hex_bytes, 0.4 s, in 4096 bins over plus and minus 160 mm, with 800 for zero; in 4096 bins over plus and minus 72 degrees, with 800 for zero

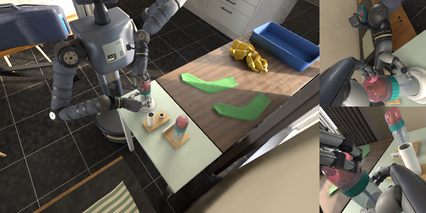R -49 747 563, 55 37 75, 80 1 -59, 56, tips 15 10 124, 24 81 126, 6 80 126, -10 43 56, -22 41 51. L -47 657 571, 42 87 -27, 54 0 84, 54, tips 14 -10 124, 24 -80 125, 6 -79 125, -10 -43 56, -22 -42 51. Base. Camera 825, 4 83 56, 100 -5 0

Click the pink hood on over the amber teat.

7FC7FB70D8008008002FC7FC7798007F488C80180089A8038027E18398077DF83579580474280080080032281288980080276880780176280280580284080081B82F800800800
